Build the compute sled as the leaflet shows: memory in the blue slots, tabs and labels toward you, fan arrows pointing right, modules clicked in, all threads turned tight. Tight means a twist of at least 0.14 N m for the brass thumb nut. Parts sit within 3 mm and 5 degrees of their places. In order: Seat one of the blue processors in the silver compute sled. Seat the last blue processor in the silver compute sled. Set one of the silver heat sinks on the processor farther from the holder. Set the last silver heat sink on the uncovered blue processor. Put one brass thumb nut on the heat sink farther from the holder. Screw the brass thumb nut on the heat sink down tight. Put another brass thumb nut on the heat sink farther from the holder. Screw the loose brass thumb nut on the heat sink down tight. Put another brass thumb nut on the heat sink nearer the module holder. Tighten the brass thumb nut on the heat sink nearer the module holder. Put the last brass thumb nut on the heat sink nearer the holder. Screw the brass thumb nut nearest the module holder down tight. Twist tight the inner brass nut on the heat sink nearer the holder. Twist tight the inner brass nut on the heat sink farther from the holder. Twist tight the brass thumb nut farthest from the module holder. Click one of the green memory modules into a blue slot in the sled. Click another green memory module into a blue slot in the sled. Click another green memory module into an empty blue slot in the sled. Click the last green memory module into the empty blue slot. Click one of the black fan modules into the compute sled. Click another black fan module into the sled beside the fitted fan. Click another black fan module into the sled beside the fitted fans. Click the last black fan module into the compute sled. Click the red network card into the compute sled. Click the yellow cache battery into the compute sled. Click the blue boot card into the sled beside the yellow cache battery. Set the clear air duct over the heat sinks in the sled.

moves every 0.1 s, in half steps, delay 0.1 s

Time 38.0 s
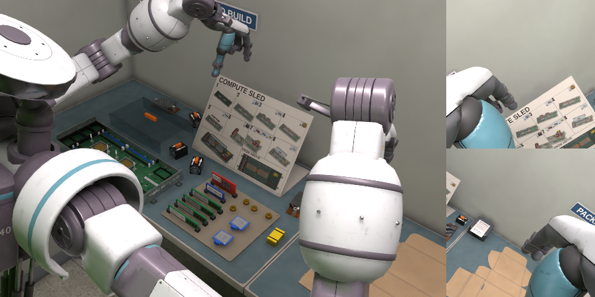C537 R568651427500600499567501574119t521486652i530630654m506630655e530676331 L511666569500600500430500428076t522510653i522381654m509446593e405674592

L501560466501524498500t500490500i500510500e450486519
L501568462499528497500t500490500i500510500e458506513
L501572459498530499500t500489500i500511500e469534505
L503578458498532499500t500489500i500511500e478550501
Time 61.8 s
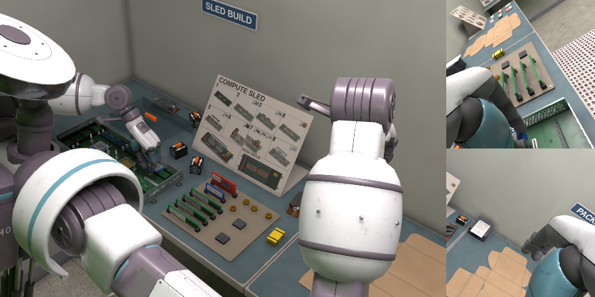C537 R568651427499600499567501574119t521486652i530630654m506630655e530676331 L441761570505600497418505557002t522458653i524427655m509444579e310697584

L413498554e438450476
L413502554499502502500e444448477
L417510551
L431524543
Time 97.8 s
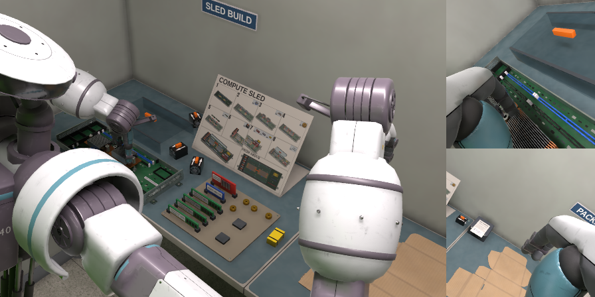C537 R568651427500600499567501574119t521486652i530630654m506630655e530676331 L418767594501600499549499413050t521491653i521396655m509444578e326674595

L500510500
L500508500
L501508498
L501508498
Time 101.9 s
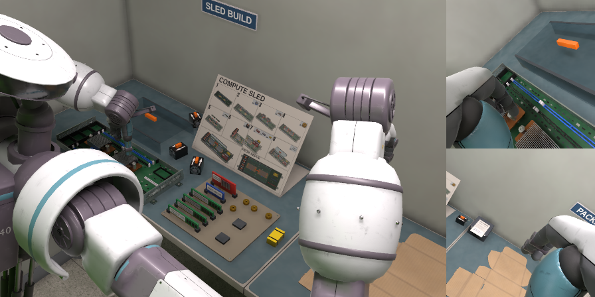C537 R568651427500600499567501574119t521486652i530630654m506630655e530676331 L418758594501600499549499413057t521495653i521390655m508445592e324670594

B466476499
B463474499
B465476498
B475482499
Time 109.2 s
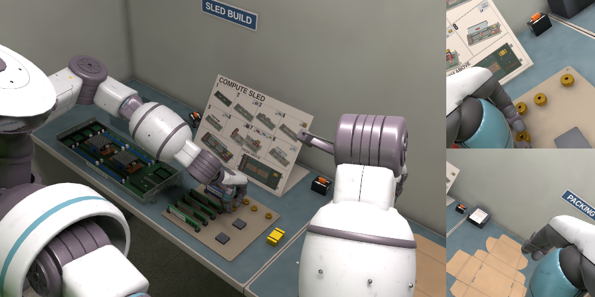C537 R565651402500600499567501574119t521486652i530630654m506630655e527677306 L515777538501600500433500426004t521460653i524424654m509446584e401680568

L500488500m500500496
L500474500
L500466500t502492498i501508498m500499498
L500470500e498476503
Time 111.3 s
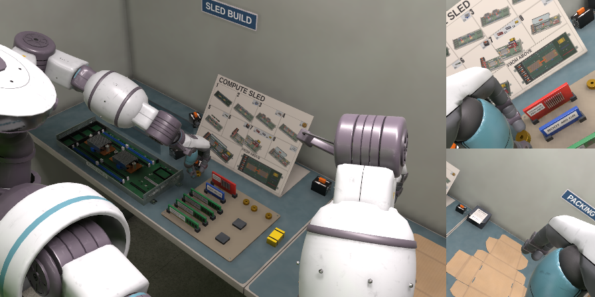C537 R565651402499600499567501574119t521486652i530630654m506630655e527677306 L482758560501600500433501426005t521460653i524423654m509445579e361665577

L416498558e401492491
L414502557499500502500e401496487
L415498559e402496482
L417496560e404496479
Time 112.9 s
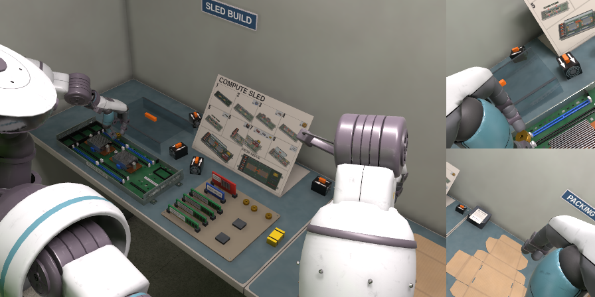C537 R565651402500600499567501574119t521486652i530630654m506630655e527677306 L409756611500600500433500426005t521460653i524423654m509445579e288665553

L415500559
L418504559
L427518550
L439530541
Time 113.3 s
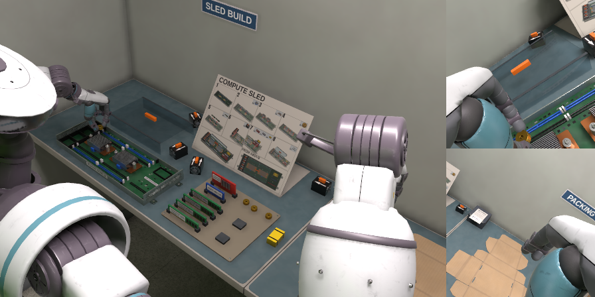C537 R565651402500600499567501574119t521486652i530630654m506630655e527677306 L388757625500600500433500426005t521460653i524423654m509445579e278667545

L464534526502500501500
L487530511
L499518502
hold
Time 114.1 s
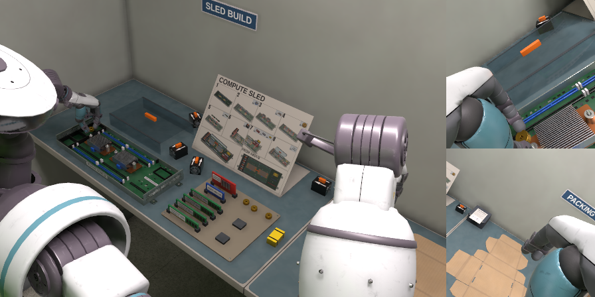C537 R565651402500600499567501574119t521486652i530630654m506630655e527677306 L381764629500600500433500426005t521460653i524423654m509445579e279668546

L498504492
L496506491
L496506491
L499506495
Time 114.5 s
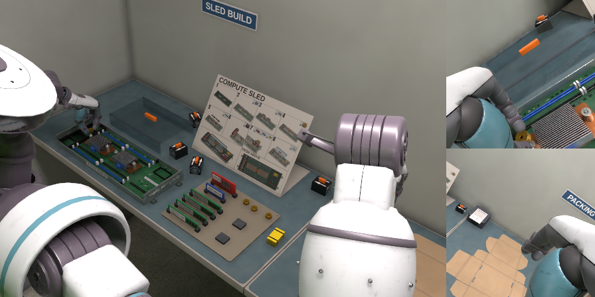C537 R565651402500600499567501574119t521486652i530630654m506630655e527677306 L381765628500600500433500426005t521460653i524423654m509445579e278668545

L500506500
L499508502497500501500
L500506500
L500504500500500500500
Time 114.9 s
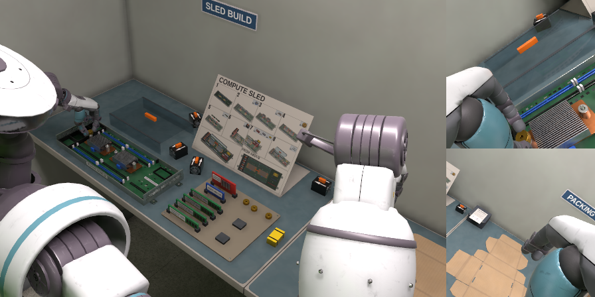C537 R565651402500600499567501574119t521486652i530630654m506630655e527677306 L380766627500600499433499426005t521460653i524423654m509445579e278668545

L500504500
L500504500
L500504500
hold
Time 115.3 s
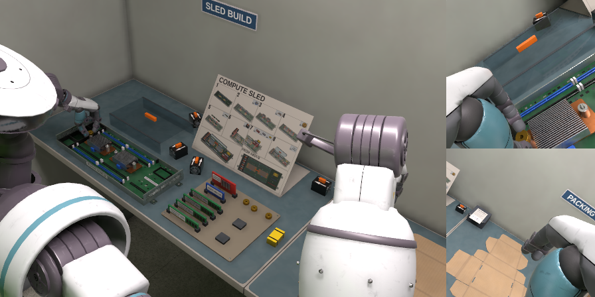C537 R565651402500600499567501574119t521486652i530630654m506630655e527677306 L380767627500600500433500426005t521460653i524423654m509445579e279668545

hold
Lt501495498i501505498m500500501
Lt500504500i500496500m500500503
Lt500505500i500495500m500500504
hold
Lm500500503
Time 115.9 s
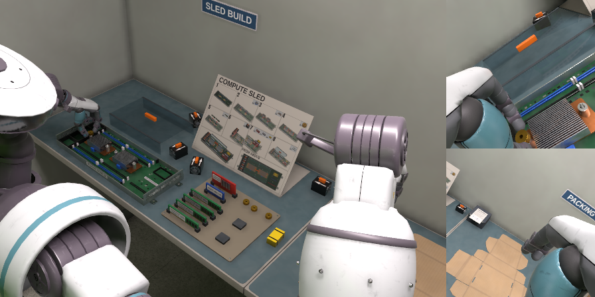C537 R565651402500600499567501574119t521486652i530630654m506630655e527677306 L380768627500600500433500426010t521463653i524419654m509445582e279668545

hold
Lt500499500i500501500m500500502
Lt500495499i500505499m500500502
Lt501490498i501511498
Lt501486498i501514498
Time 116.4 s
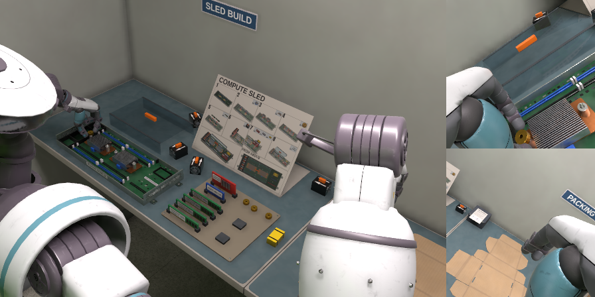C537 R565651402500600499567501574119t521486652i530630654m506630655e527677306 L380767627500600500433500426008t521462652i524421654m509445585e279668545

Lt499488498i502512498m500500501
Lt498489498i503512497
Lt498488497
Lt497488497i504512496m500500501
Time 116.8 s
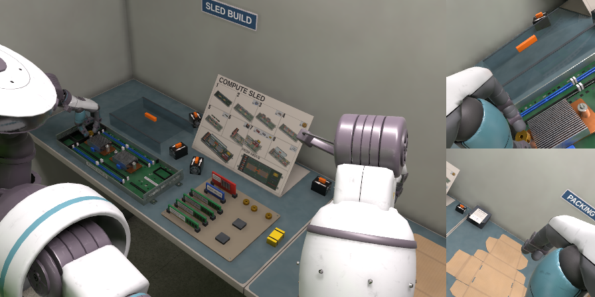C537 R565651402500600499567501574119t521486652i530630654m506630655e527677306 L381767627500600500433500426004t519459653i525424655m509445586e279668545

Lt498487497i505513496
Lt497486498i505513497
Lt499485498i504513497
Lt500485498i502513497
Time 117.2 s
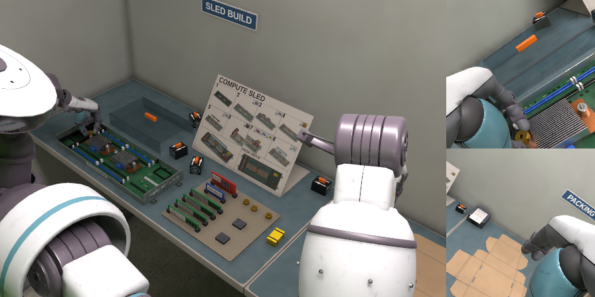C537 R565651402500600499567501574119t521486652i530630654m506630655e527677306 L380767627500600500433500426000t513457653i532426655m509445587e279668545

L500502500i500513497
Lt497497500i503502500
Lt495500500i504499500
Lt496501499i504498499
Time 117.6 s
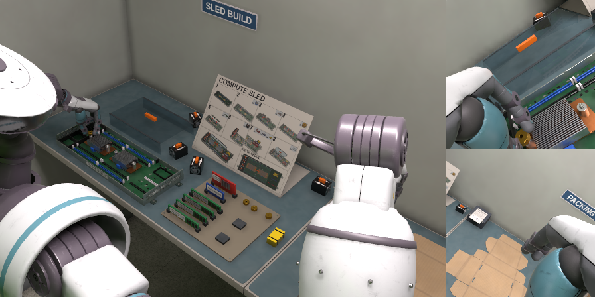C537 R565651402500600499567501574119t521486652i530630654m506630655e527677306 L380767627500600500433500426000t507454653i537430655m509445587e278668545

Lt500504499i500495499
Lt507508500i494492500
Lt513509500i488491500
Lt514507500i487494500
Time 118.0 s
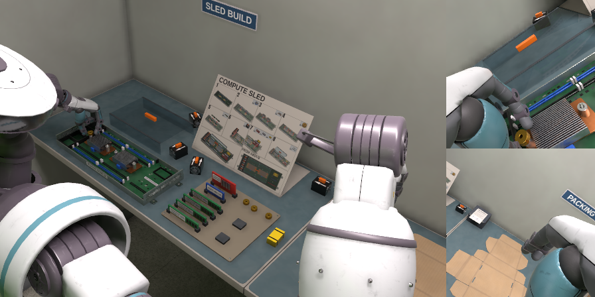C537 R565651402500600499567501574119t521486652i530630654m506630655e527677306 L380767627500600500433500426004t509459653i535423654m509445587e278668545

Lt509501500i491500500
Lt505494499i496507499
Lt503488498i500513498
Lt500488497i502513497
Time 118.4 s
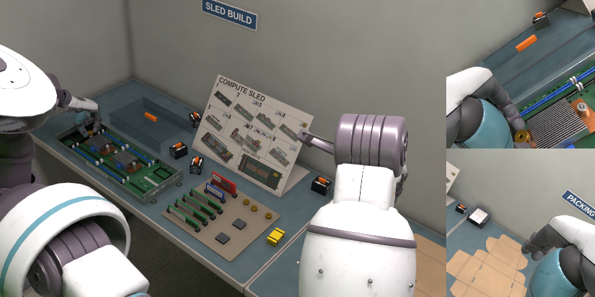C537 R565651402500600499567501574119t521486652i530630654m506630655e527677306 L380767627500600500433500426005t521460653i524423654m509445587e279668545

Lt499489497i502512497
Li503512497
Lt498488498i504512497
Lt497487498i505513497
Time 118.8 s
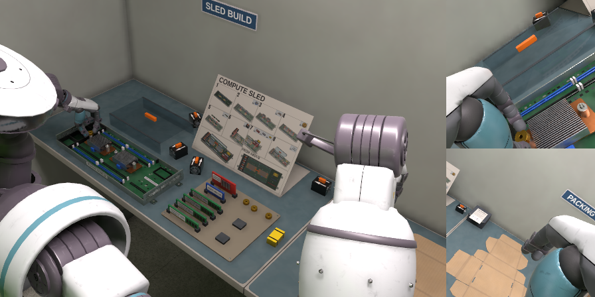C537 R565651402500600499567501574119t521486652i530630654m506630655e527677306 L380767627500600500433500426004t520459652i525423655m509445587e279668545

Lt497486497i505513496
Lt497485497i503514496
Lt499485497i502514496
Lt501485498i501514497
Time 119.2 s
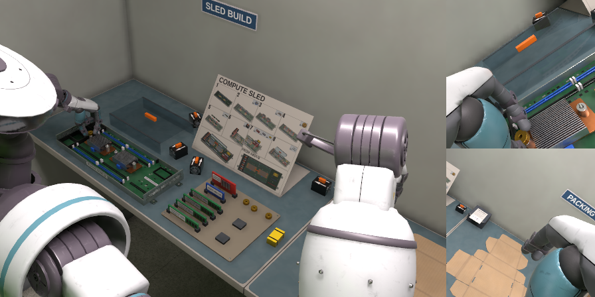C537 R565651402500600499567501574119t521486652i530630654m506630655e527677306 L381767627500600500433500426000t511455653i534427655m509445587e278668545

Lt497496500i503503500
Lt496499500i503500500
Lt495501500i504498500
Lt498503500i502497500
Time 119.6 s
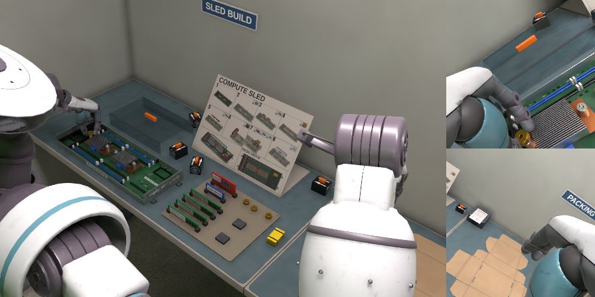C537 R565651402500600499567501574119t521486652i530630654m506630655e527677306 L380767627500600500433500426000t505454653i538429655m509445587e278668545

Lt504506500i497494500
Lt511509500i490492500
Lt514508500i486492500
Lt512504499i489497499
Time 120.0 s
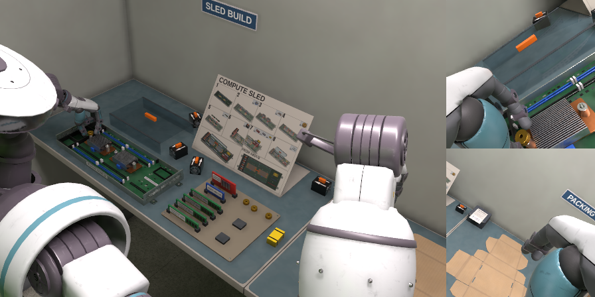C537 R565651402500600499567501574119t521486652i530630654m506630655e527677306 L380767627500600500433500426008t515462653i530420655m509445587e278668545

Lt507497499i494504499
Lt504490498i499511498
Lt502487498i501513498
Lt499489498i502513497
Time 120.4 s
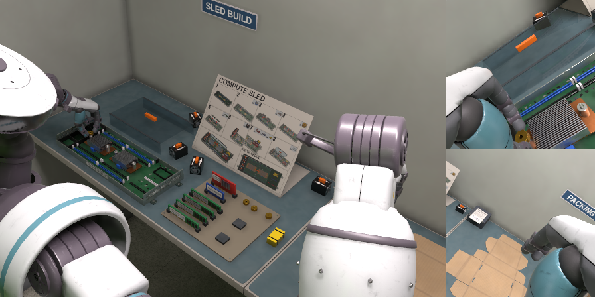C537 R565651402500600499567501574119t521486652i530630654m506630655e527677306 L381767627500600500433500426005t521459652i524423654m509445587e279668545

Lt498489498i503512497
Lt497488497i504512496
Lt497488497i504513496
Lt497487497i504513496
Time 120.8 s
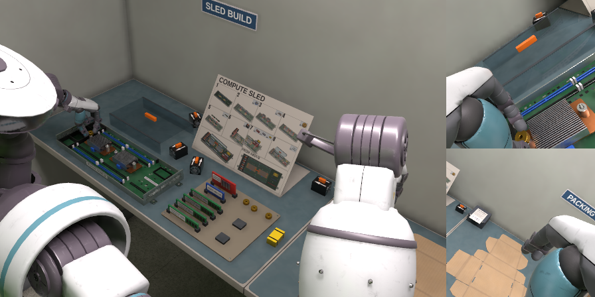C537 R565651402500600499567501574119t521486652i530630654m506630655e527677306 L381767627500600500433500426003t517458653i527424655m509445587e279668545

Lt498486498i504513497
Lt499485498i503514497
Li502514497
Lt502486498
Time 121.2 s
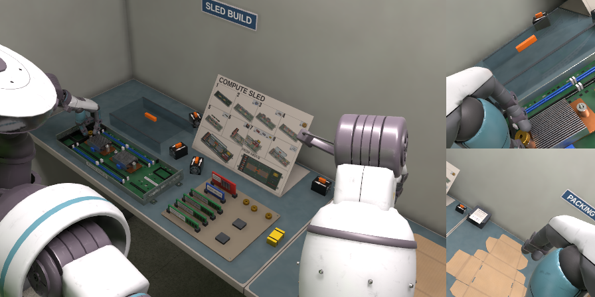C537 R565651402500600499567501574119t521486652i530630654m506630655e527677306 L380767627500600500433500426000t510455653i533428655m509445587e278668545

Lt497498499i504502499
Lt495501500i505498500
Lt496502500
Lt501505500i499494500
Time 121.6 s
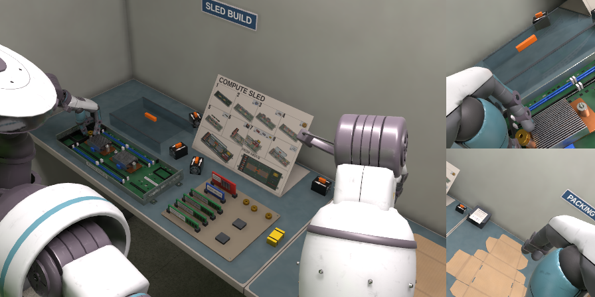C537 R565651402500600499567501574119t521486652i530630654m506630655e527677306 L380767627500600500433500426000t505454653i539429655m509445587e278668545

Lt508508500i492492500
Lt514509500i487492500
Lt513506500i487495500
Lt509499499i492501499
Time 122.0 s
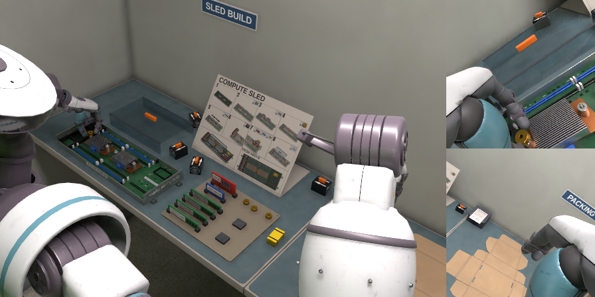C537 R565651402500600499567501574119t521486652i530630654m506630655e527677306 L380767627500600500433500426009t515462653i529420655m509445587e278668545

Lt505492498i498508498
Lt503487497i501513497
Lt499488497i501513497
Li502512497
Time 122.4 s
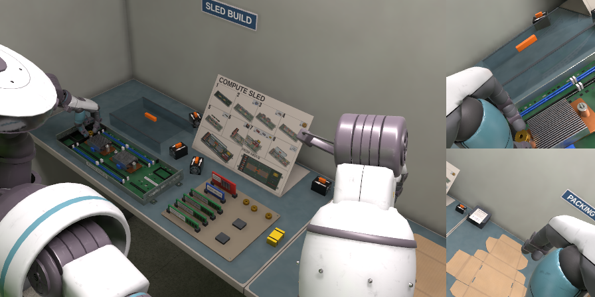C537 R565651402500600499567501574119t521486652i530630654m506630655e527677306 L380768627500600500433500426005t521459652i524423654m509445587e278668545

Lt498489498i503512497
Lt498488498i504512497
Lt497487498i505513497
Lt497486497i505514496
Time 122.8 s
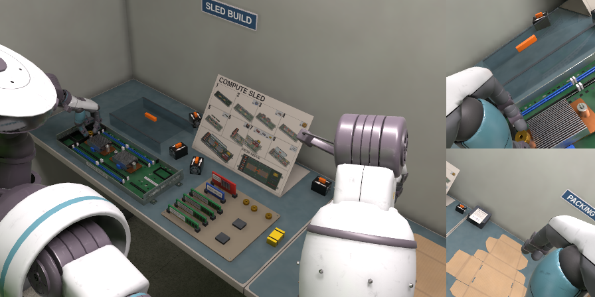C537 R565651402500600499567501574119t521486652i530630654m506630655e527677306 L380767627500600500433500426004t518459653i527424655m509445587e278668545

Lt498485497i504514496
Lt499485497i502514496
L499502502t501485498i500513497
Lt496497500i502502500
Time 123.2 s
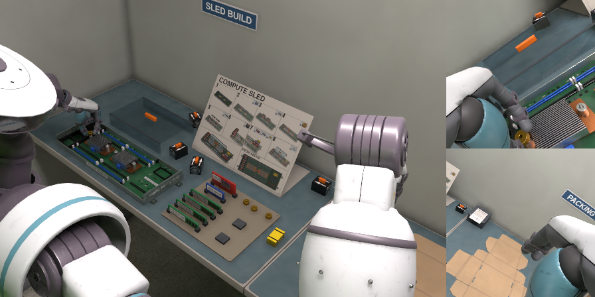C537 R565651402500600499567501574119t521486652i530630654m506630655e527677306 L380767627500600500433500426000t510454653i535429654m509445587e278668545

Lt496500500i504499500
Lt496502500i505498500
Lt499504500i501496500
Lt505507500i495493500
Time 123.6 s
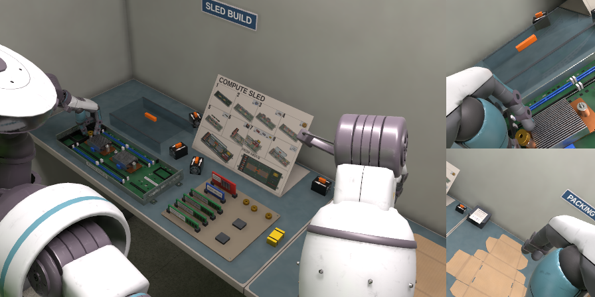C537 R565651402500600499567501574119t521486652i530630654m506630655e527677306 L380768627500600500433500426000t505454653i540428655m509445587e278668545

Lt512508500i489492500
Lt514507500i486493500
Lt511503500i490498500
Lt506495499i495506499
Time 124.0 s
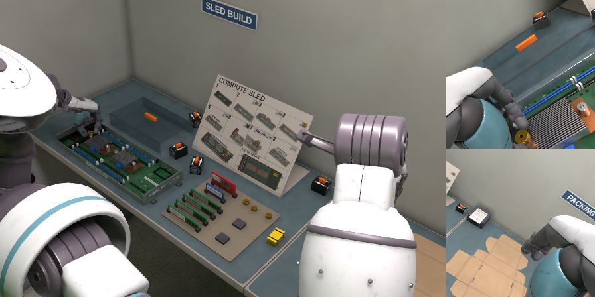C537 R565651402500600499567501574119t521486652i530630654m506630655e527677306 L380767627500600500433500426010t518463653i527419655m509445587e278668545

Lt503489498i500512498
Lt502487497i501513497
Lt499489498i502512497
Lt498489498i503512497
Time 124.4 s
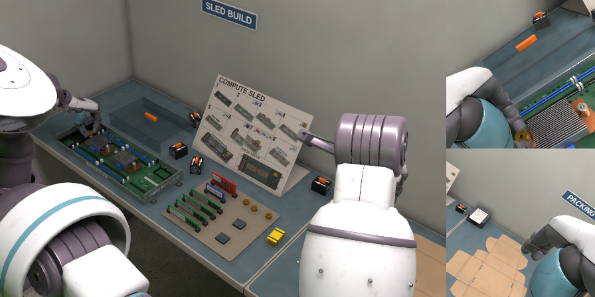C537 R565651402500600499567501574119t521486652i530630654m506630655e527677306 L380768627500600500433500426004t521459653i524423655m509445587e279668545

Lt497489497i504512496
Lt497488497i504513496
Lt497487497i504513496
Lt498486498i504514497
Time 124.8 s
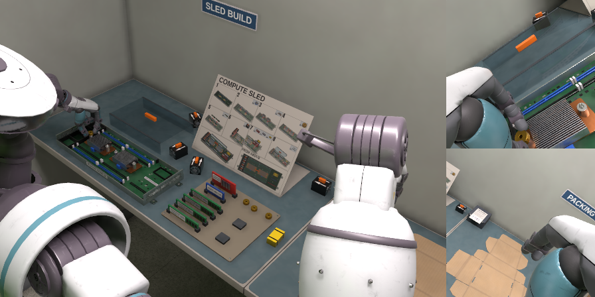C537 R565651402500600499567501574119t521486652i530630654m506630655e527677306 L381768627500600500433500426002t515457653i529425654m509445587e278668545

Lt499485498i503514497
Li502514497
Lt502486498i500513496
Lt496499500i503501500
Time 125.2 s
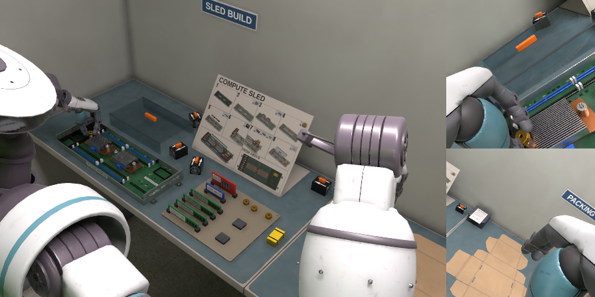C537 R565651402500600499567501574119t521486652i530630654m506630655e527677306 L380767627500600500433500426000t509454653i535429655m509445587e278668545

Lt495501500i504498500
Lt497503500i503497500
Lt502506500i498494500
Lt509508500i491492500
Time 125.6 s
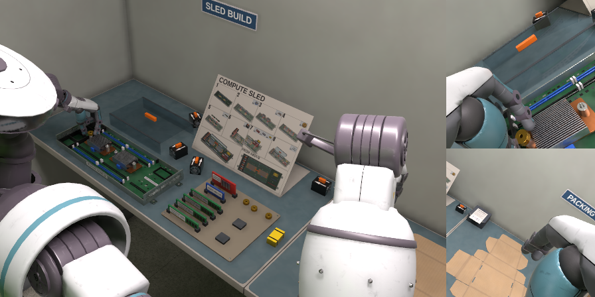C537 R565651402500600499567501574119t521486652i530630654m506630655e527677306 L380768627500600500433500426000t505456653i539427655m509445587e278668545

Lt514508500i487492500
Lt513505499i489496499
Lt508498499i494502499
Lt504491498i498509498
